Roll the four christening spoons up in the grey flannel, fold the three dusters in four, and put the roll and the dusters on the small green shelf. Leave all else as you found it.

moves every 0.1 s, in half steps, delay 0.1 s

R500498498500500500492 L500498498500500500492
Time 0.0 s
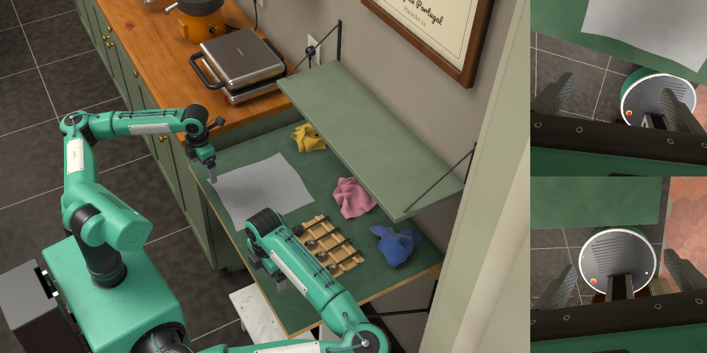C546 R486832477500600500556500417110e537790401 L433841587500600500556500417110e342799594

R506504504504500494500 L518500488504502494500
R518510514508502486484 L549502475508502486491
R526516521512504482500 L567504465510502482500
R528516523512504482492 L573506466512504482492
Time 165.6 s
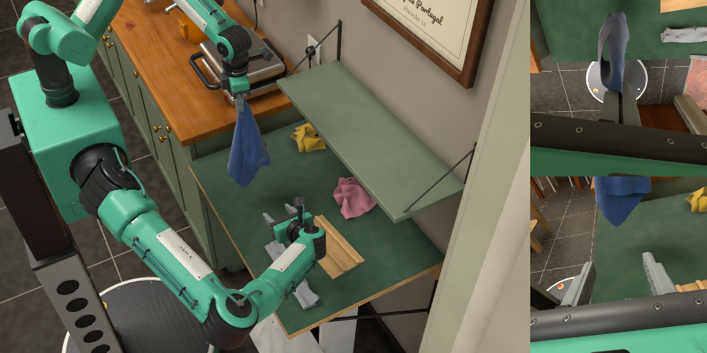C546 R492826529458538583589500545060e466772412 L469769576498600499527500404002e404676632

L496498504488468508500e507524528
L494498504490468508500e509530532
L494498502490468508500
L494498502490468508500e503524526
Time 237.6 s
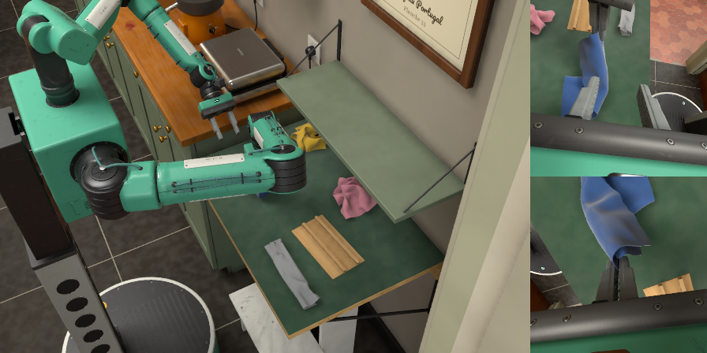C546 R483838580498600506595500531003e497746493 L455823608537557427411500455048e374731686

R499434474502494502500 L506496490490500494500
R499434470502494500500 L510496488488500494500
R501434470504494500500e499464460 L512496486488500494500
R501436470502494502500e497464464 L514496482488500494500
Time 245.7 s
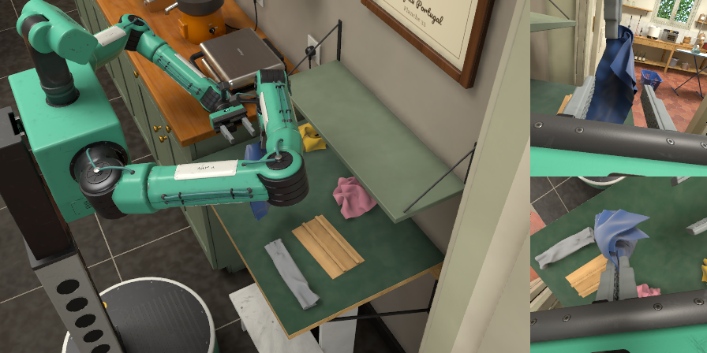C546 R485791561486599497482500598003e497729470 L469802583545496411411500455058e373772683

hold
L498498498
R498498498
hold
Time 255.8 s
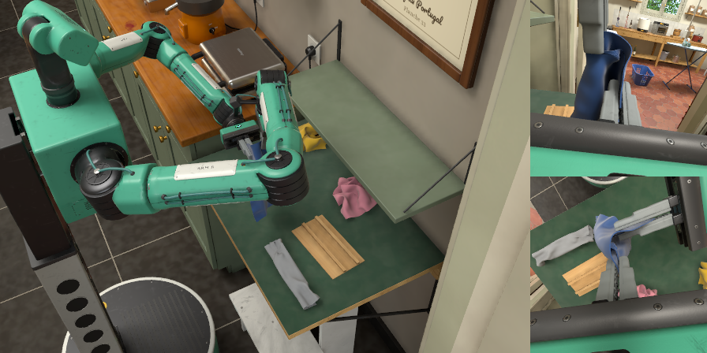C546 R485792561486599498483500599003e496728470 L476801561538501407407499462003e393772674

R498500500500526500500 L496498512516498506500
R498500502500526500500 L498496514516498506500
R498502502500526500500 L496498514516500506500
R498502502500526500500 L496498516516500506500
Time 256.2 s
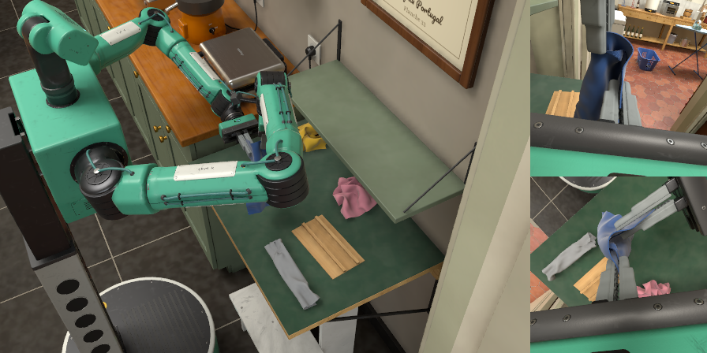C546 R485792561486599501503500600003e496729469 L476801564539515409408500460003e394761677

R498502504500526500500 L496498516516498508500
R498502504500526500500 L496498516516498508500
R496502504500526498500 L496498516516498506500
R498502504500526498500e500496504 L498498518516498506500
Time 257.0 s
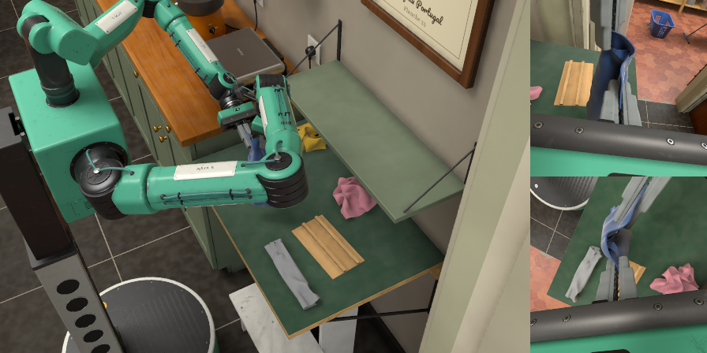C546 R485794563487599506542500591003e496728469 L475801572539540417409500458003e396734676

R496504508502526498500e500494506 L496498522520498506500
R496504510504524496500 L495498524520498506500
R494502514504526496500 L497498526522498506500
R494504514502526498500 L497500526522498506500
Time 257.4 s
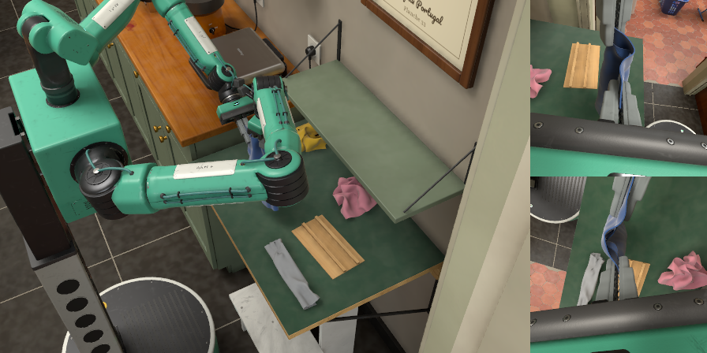C546 R484795565491599510559497581003e496727469 L474800577538553424410502456003e398718671

R496506514502526498500 L495500526522498506500
R496506516502526498500 L495498528522498506500
R494504518502526496500 L497498528522498506500
R494504520504526496500 L497498528520498506500
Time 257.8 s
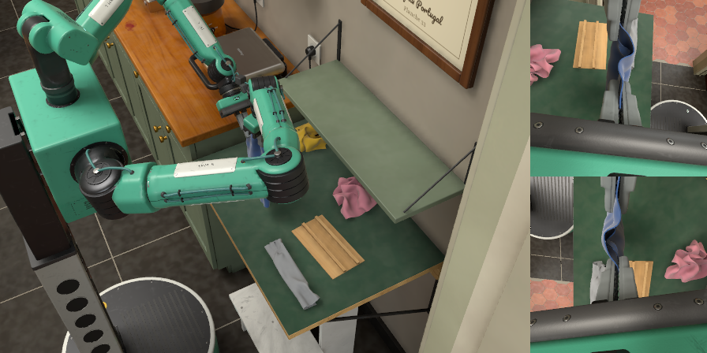C546 R484796569494599513574495568003e496727471 L474801583536567435411505456003e400702662

R494506520504526496500e500494522 L497498530522498506500
R496508520504524498500 L497500530522498504500e503464466
R496506520504522496500 L499500530520498502500e496488492
R497508524504518494500 L501500532516498500500e494496504
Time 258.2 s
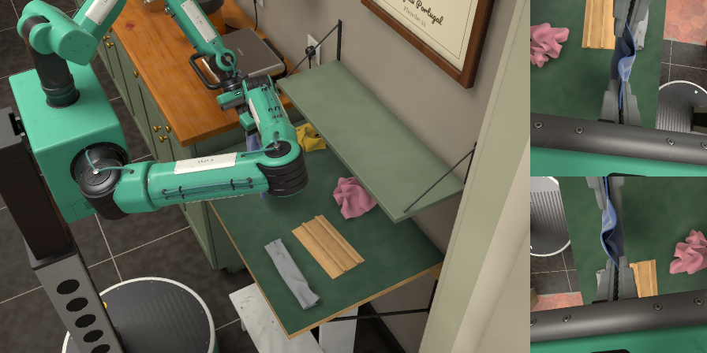C546 R483798573499599516585492552003e496726475 L474801590534577447411508455003e401690653

R499512528504510490500 L503502536512498494500e492506514
R503514532506502488500 L505508540508498488500e487520528
R507518538506500486500 L507514542506500486500e487530536
R509520542506500486500 L509518544506500486500e489534536
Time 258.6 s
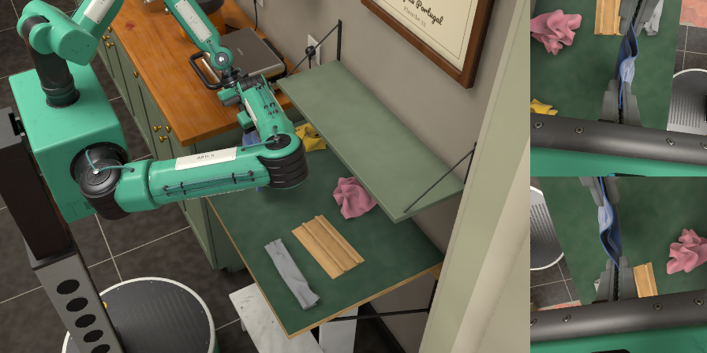C546 R484801579507598519588485544003e497726481 L475802598538581455412516455003e398691656

R511520542508500486500 L509520544506500486500e491534532
R513518540508500486500 L509520542508500486500e491536532
R513516536508500486500 L509518536508500486500e491534528
R511514528508500486500 L509514530506498486500e494530522
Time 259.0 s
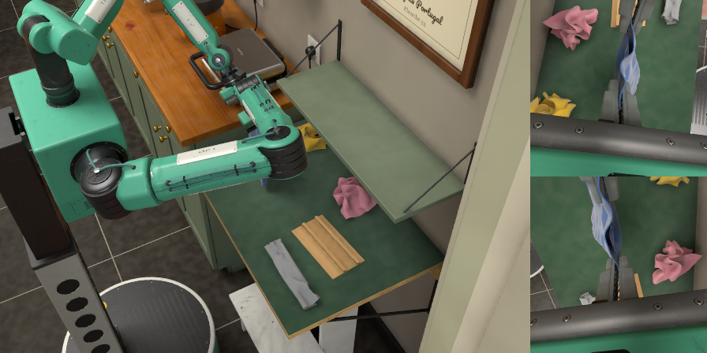C546 R487806589517596524586474543003e496728489 L478806607545579458414527457003e395698663

R506510518506500488500 L506512522506498488500e496524518
R504504510506500490500 L502506512506500490500e498518512
R500500504504500492500 L500502504506500492500e500512508
Le500512506
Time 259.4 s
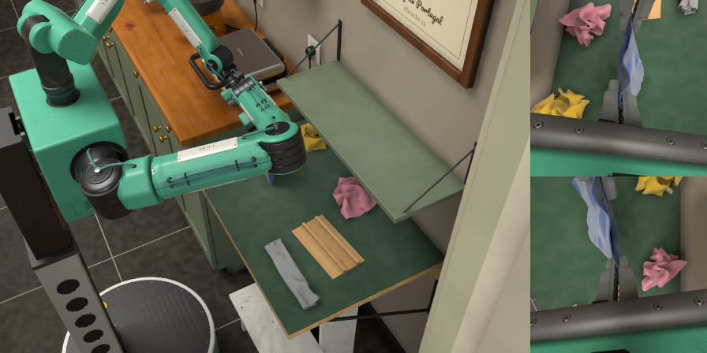C546 R489808594525592529584464542003e496729493 L479809613552576462417536458003e393701667

R498498498 Le500510506
Le502510504
Le502510504
Le502510504
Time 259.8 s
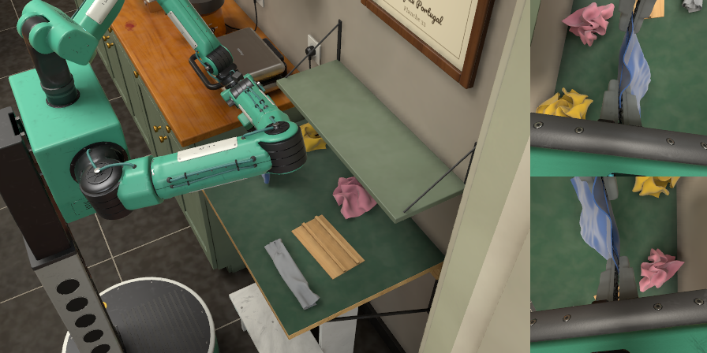C546 R489808594527592529583463542003e496729493 L480809613554576463418538458003e393702667

Le502510504
Le502510504
Le502510504
Le502510504
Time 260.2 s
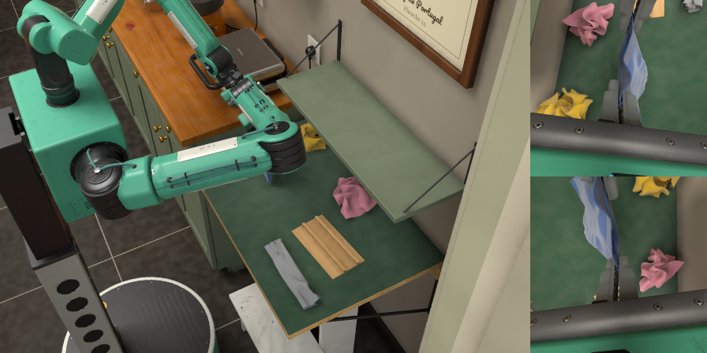C546 R489808594527592529583463542003e496729494 L480809613554576463418538458003e393702667

Le502510504
L496500494e502510504
Le502510504
Le502508504
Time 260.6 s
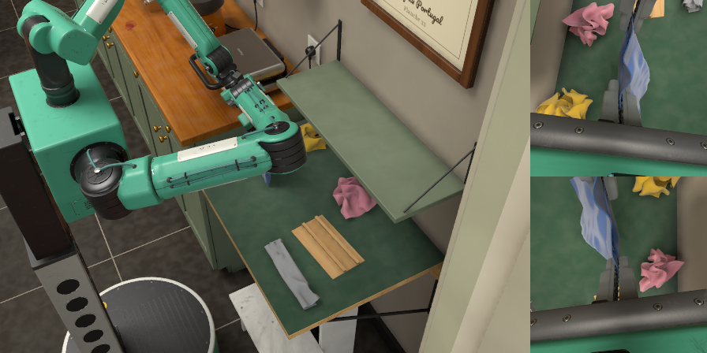C546 R489808594527592529583463542003e496729494 L480809613554576463417538458003e393702667

L496498496e502508504
Le502508504
Le502508504
Le502508504
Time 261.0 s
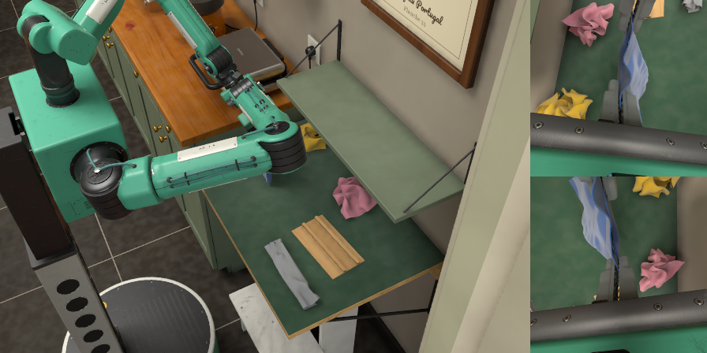C546 R489808594527592529583463542003e496729493 L480809613554576463417538458003e393702667

hold
hold
hold
R502498496 L500500492494504496500
R506498494500500498500 L502502490486508492500
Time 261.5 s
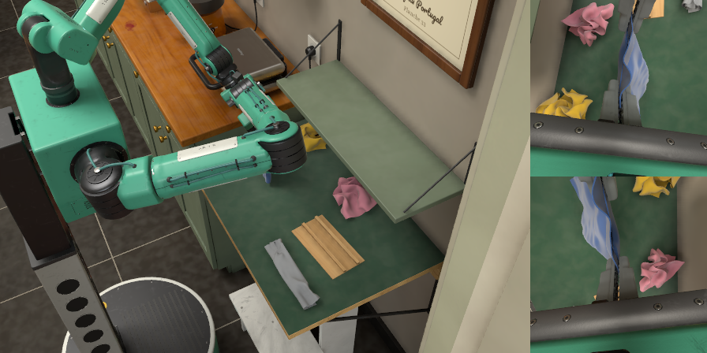C546 R489808594527592529583463542003e496729494 L480809613554576462417538458003e393702667

R508498498502500496500 L504502498484508490500
R506498500502500496500 L506502502486506488500
R508500498504500492500 L506504500494504486500e484558522
R510502498508502486500 L506506496502502482500e498520506
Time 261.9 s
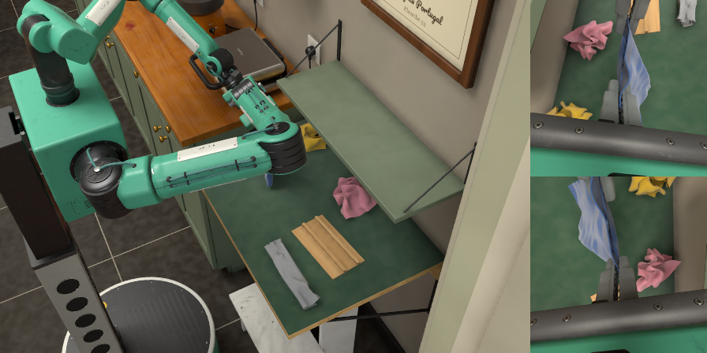C546 R491808594529591530582460541003e496729492 L481811613557567452418540459003e384723681

R510506498508502482500 L504510490508502482500e482566520
R508508500508500482500 L506512498510498484500e465612529
R506512506508500482500 L506514510510496484500e465602523
R508514506510500480500e502510506 L508516508510498480500e476592509
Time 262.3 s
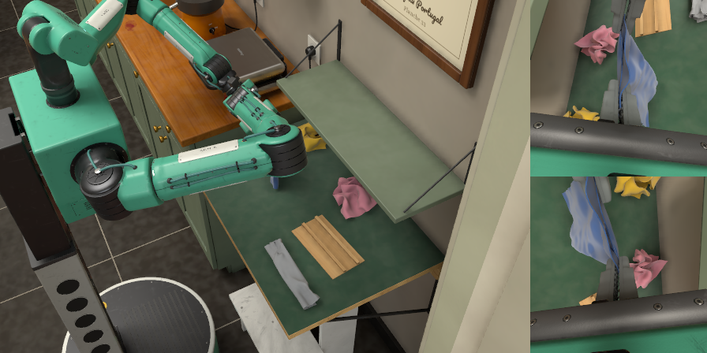C546 R493810595540585536576448538003e496730493 L483813613565563456424552462003e379738685

R510516502510500482500e502522508 L510518504510498480500e480582506
R506510498506500490500 L506512500506498488500e490552500
Le500520498
hold
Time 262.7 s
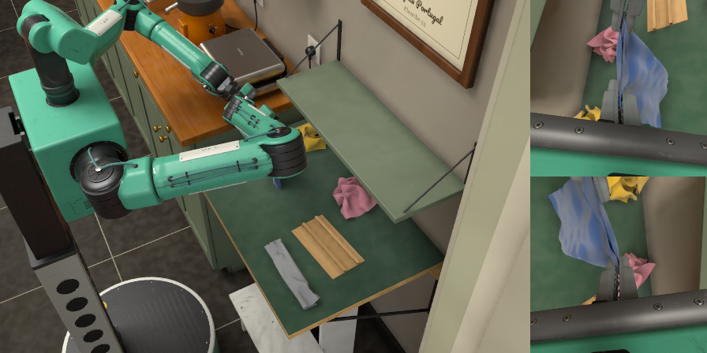C546 R495813596548578540571439535003e497734494 L485816614571558461430562464003e374754687

R498498498
hold
hold
hold
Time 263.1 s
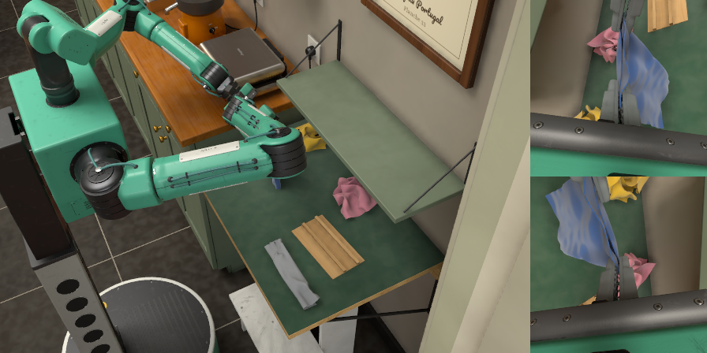C546 R494813596548578540571439535003e497734494 L485816614571558461430562464003e374754687

hold
hold
hold
hold
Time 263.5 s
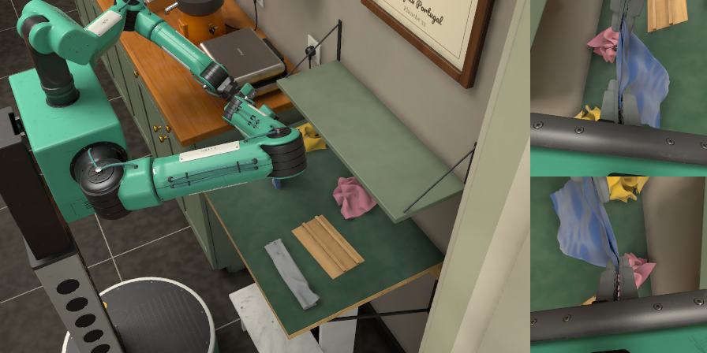C546 R494813596548578540571439535003e497734494 L485816614571558461430562464003e374754687

hold
hold
hold
hold
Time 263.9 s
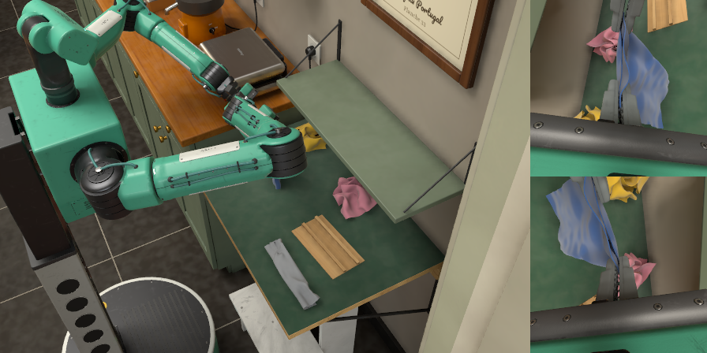C546 R494813596548578540571439535003e497734494 L485816614571558461430562464003e374754687

R504514500500500498500 L502514500512498500500
R508532502502500496500 L508532502522496500500e512550488
R514538504502500494500 L516536504526494499500e514564484
R518536506 L518536506526494499500e516560482
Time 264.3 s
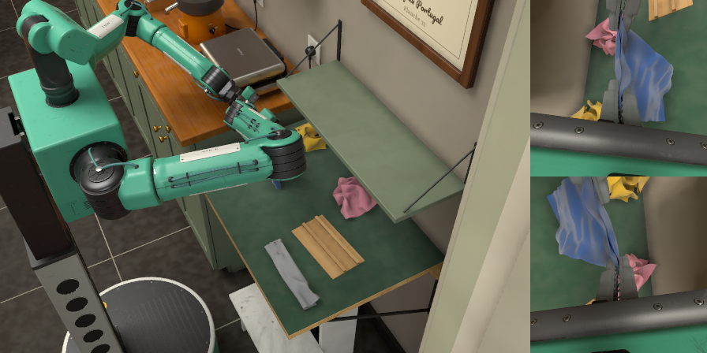C546 R496818596549577540570437535003e497736495 L486821615572562468430565469003e375759686

R520536508502500496500 L520534508522494496500e516556480
R522536510504500494500 L524536511520496496500e516556478
R528534515504500494500 L530536515520496496500e519552476
R534534517504500494500 L534534515520496496500e521554472
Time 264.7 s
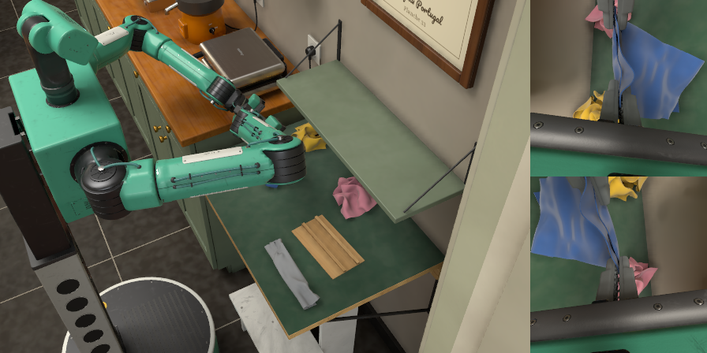C546 R501826599552575541567434534003e497743497 L492829618574565481432570478003e378771682

R538534517504500492500 L538534517520496496500e519556470
R540534519504500492500 L540534519518496496500e517562466
R538532519504500494500 L540532519514496496500e515558466
R538532519504500494500 L538534519512496494500e519540470
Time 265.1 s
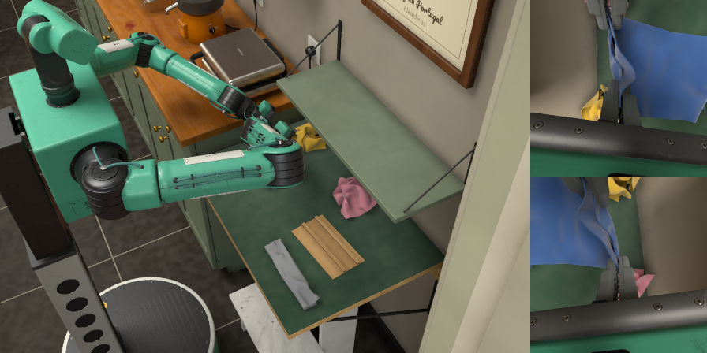C546 R510834604556571543564430532003e496749500 L500837622575565492434574486003e381784676

R544536521504500492500 L542536519510498492500
R546536523504500492500 L544534519506500492500e521530470
R544534521504500492500 L542534519504500492500e515540466
R536530517504500494500 L534528517e513532472
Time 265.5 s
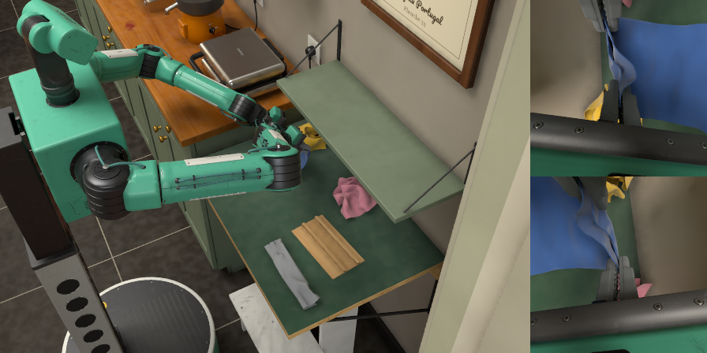C546 R520843609559567545560426530003e495757505 L510846627578562497438578490003e385791670

R520522508502500496500 L520520508502500496500e512518480
R504510500 L504510502
R486504492498500502500 L488504494498500502500
R470504483498500506500 L476502487496500506500
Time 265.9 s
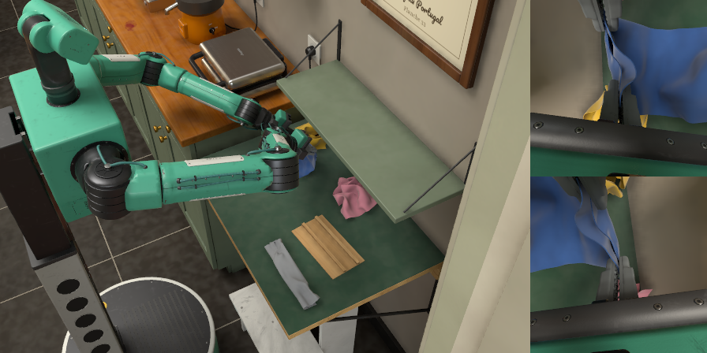C546 R524847610561565545559425529003e493761507 L513850628579561498439579491003e386796666

R464504479498500508500 L472504485496500508500
R462508479496500508500 L470508483498500508500
R460518479496500508500e500502500 L468516481498500508500e494502504
R458530479496500508500 L464524481496500508500e492504502
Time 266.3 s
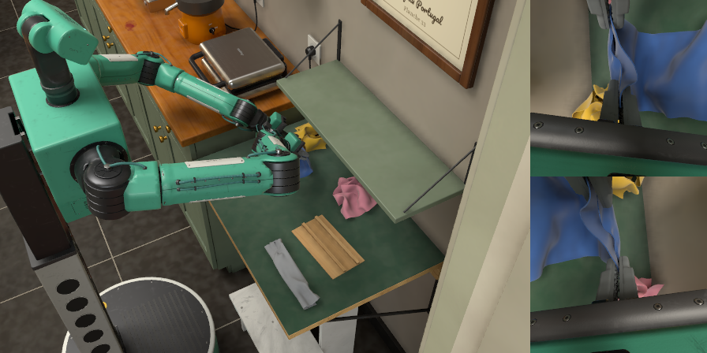C546 R516849606557570544563429531003e494761505 L508852625576565496435575489003e384796667

R460534479496500506500 L466528483496500506500e490508500
R462534481496500506500 L468530483498500506500
R466532481498500506500 L470528483498500506500
R470530483498500506500 L474524485498500504500
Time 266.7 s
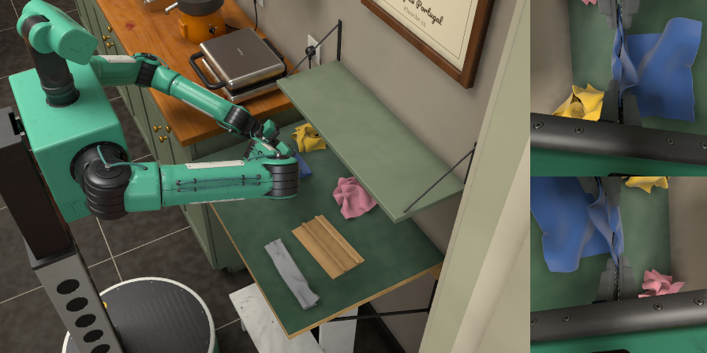C546 R508857602553574542567433533003e493764504 L501859622573569494431572487003e381798667

R474528485 L476524487498500504500
R478524490498500502500 L480520490498500504500
R488514494500500502500 L488512494
R496504496
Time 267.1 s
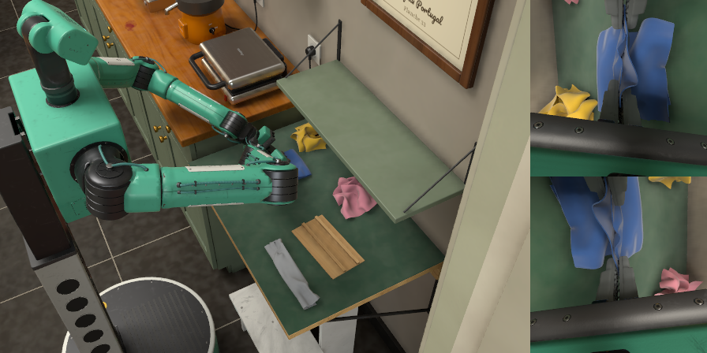C546 R503863600551576541568436534003e493769504 L496864620571570493429569486003e378801667

L498498498
hold
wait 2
L500496500
hold
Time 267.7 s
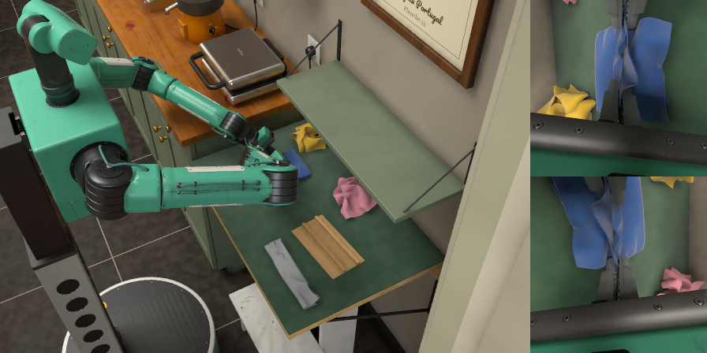C546 R503863600551576541569436534003e492769503 L496864620571570493429569486003e378801666

hold
hold
R490506498 L490506498
R482514498 L482512498
R478516498 L480514498
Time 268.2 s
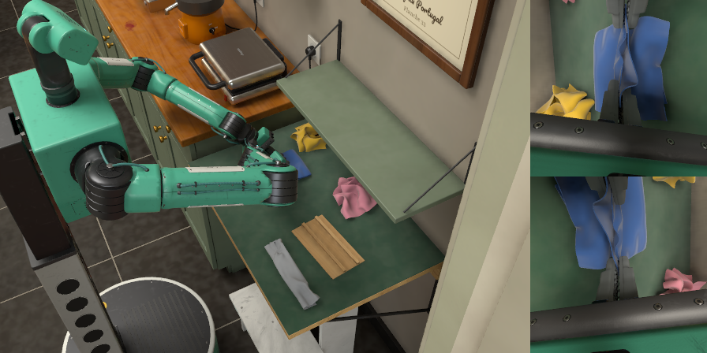C546 R502865600551576541569436534003e492770503 L495865620570571493429569486003e378802666

R482514498 L482512498
R486510498 L486508496e490514494
R492504498500500500510 L492504496500500500510e492516492
R494502498500500500504 L496502498500500500505e496510494
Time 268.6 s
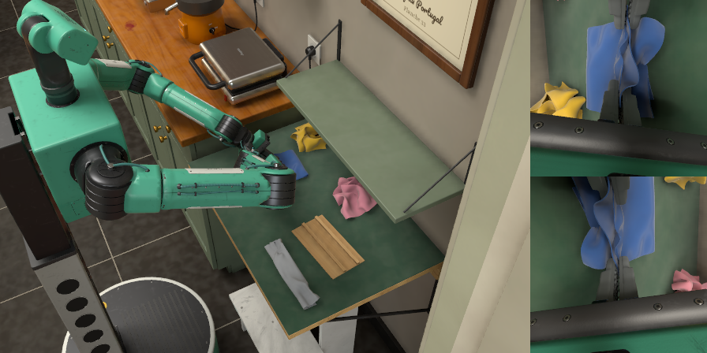C546 R498868600551576541568436534003e491773504 L492867619571571493429569486003e374804666

R498500498500500500503 L498498498500500500507
hold
hold
R498496498500500500497
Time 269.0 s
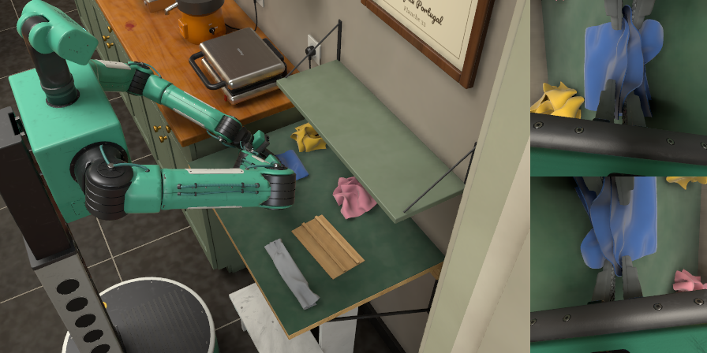C546 R498868600551576541569436534010e491773504 L491868619571571493429569485009e373805665

hold
hold
R498498500500500500505
hold
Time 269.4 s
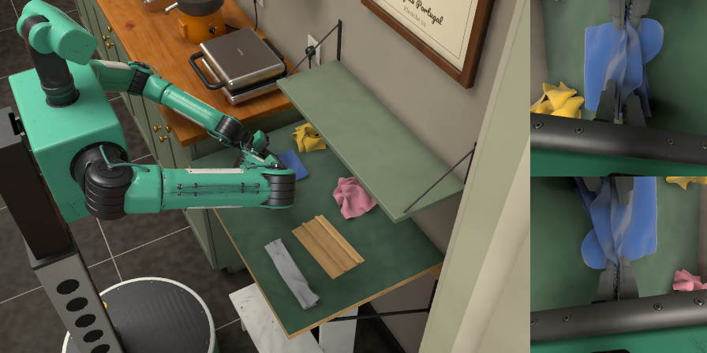C546 R498868600551576541569436534007e491773504 L491868619571571493429569485009e373805665

R500498498500500500505 L500498500500500500505
hold
L498496498
hold
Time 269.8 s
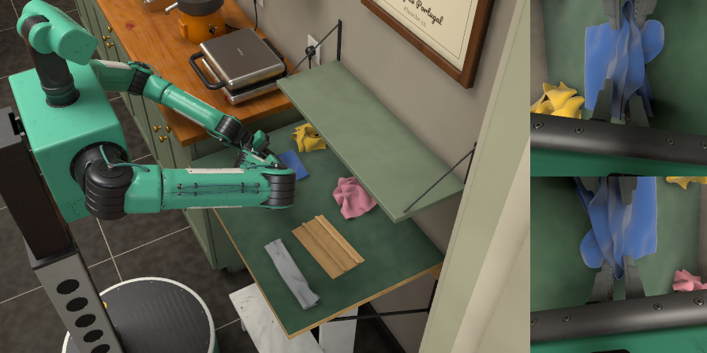C546 R498868600551576541569436534014e491773504 L492868620570571493429569485014e373805665

hold
hold
R494492496e502490502 L496494500
R488486494 L492490500
R486482492 L490486500
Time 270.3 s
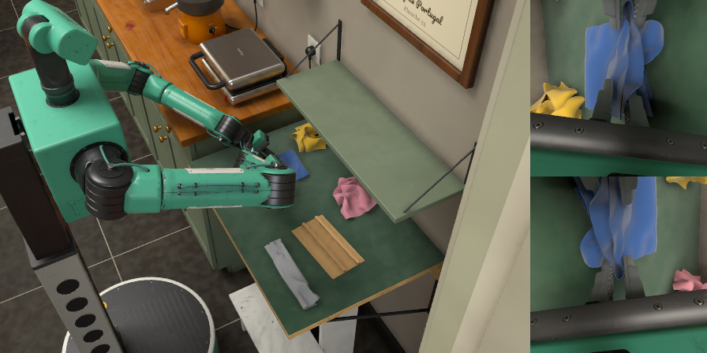C546 R498867599551576541569436534014e491772504 L491867620570571493429569485014e373805666

R488482490 L488484500
R490482490 L486482502
R488482490500500500503 L482482500
R488480490 L482482500
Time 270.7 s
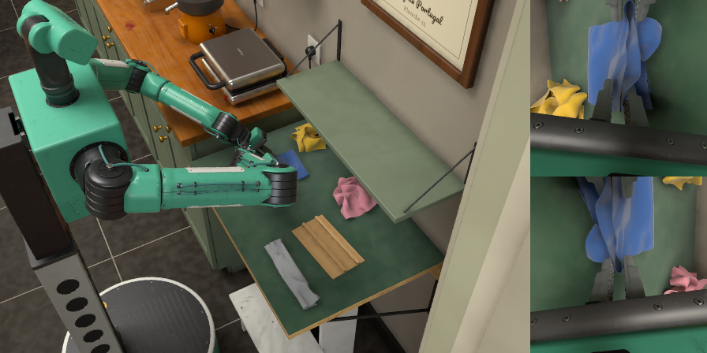C546 R495864598551576541569436534014e492770503 L489864620571571493429569485014e371804667

R488478488 L480480498
R488478488 L478478500
R488478488502500500503 L478478500500500500504
R488478486504506506500 L478476498e490486514
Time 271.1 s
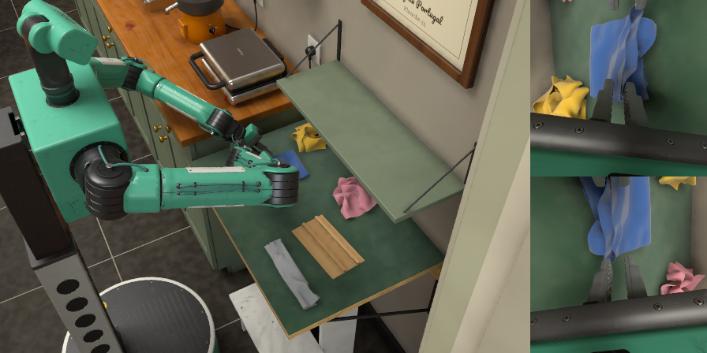C546 R493859596551576541569436534017e493768501 L485860620571571493429569485014e367803670

R488476484508514510505 L476474497502500500503
R490474480512518514500 L474472497
R493474474514520516505e507496464 L470472497500500500503
R495472470514522516500 L466468495
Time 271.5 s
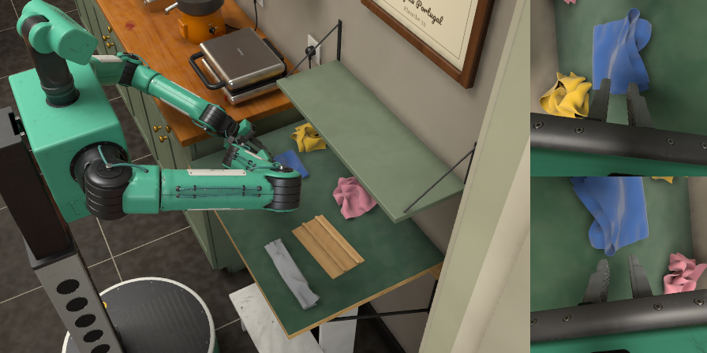C546 R491854592549577541576439524025e495767495 L480855620570571494429569486021e363800673

R495470468514522516505 L462466493
R497470466514520514500 L462466493e478480516
R497470462514520514505 L460464495500500500506
R499468460514522516500 L458462493
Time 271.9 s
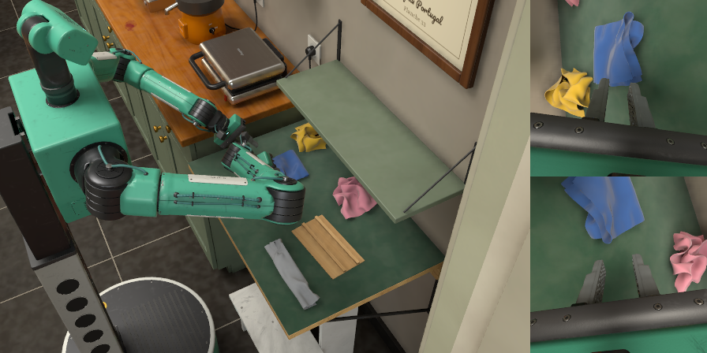C546 R490848586546579541585447505035e496766485 L472848619571571493429569485024e358797676

R499470462514520516500 L458464493
R499480476508512510500 L474476495e482498504
hold
hold
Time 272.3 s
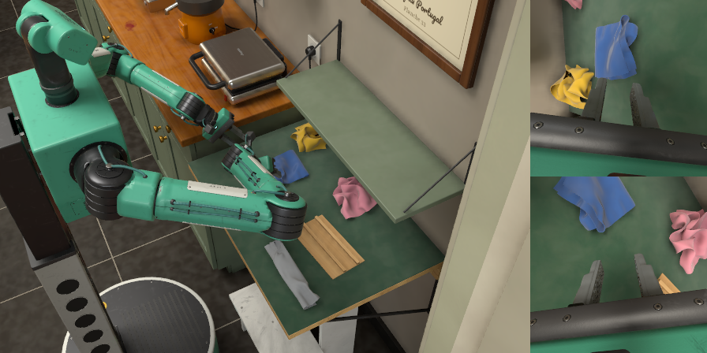C546 R489842578543580542590457489040e496766475 L464841618571570493429569485030e352795678

L500500500
hold
hold
hold
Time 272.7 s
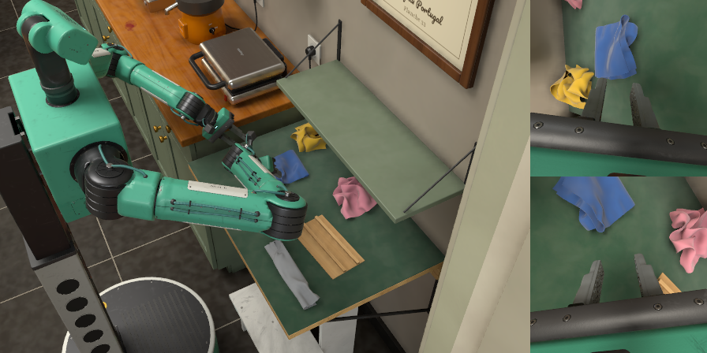C546 R490843579543580542590457489040e496766475 L464841619571571493429569485030e352795678

R498498496 L498498498
hold
L498498498
hold
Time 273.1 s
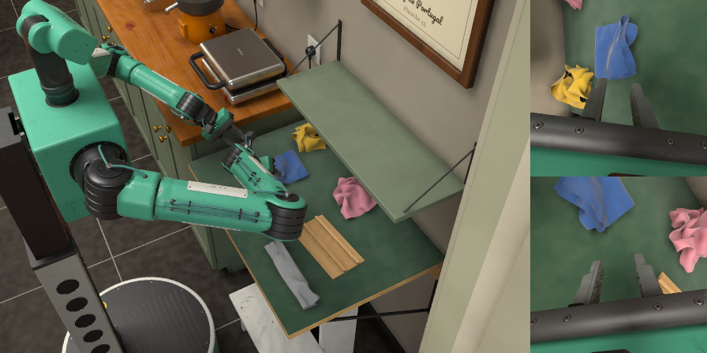C546 R490842578543580542590457489040e496766475 L464841618571571493429569485030e352795678

hold
R500500496502508506500 L490494492492498510500
R504500492504514512500 L484490486486496520503
R508498490504516516500 L482488484483496524500
R510498490504518516500 L484486484481496524503
